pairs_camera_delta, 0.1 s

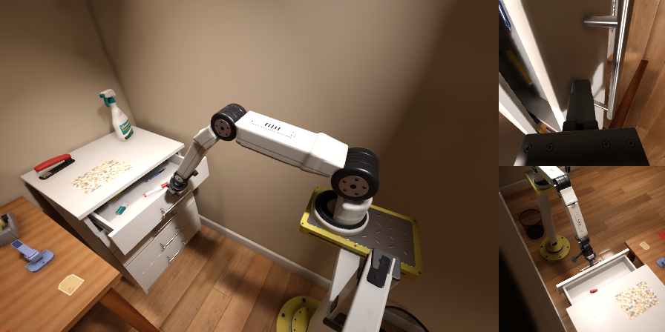R -339 122 902, -49 49 72, 75 66 7, 0. Camera 740, 0 -77 -63

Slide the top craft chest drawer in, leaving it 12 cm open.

position x=-26 y=-9 z=+12 rotation rx=+0.5 ry=-1.0 rz=+1.2 grip=+1
